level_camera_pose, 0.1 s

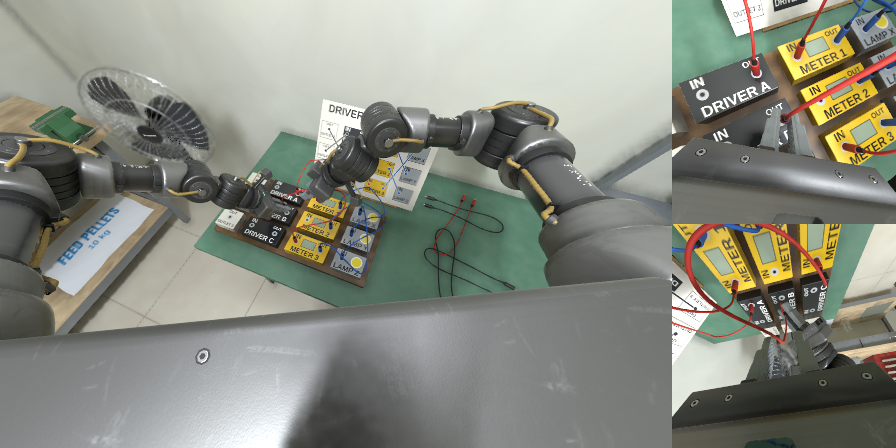R -78 504 388, -57 79 23, -37 0 -93, 29. L -178 642 424, 51 81 30, 51 0 -86, 12. Base. Camera 732, 0 87 49, 100 0 0
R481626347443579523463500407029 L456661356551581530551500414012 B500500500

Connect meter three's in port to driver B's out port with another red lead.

R485623345443579522464500407029 L456662356551581530551500414000
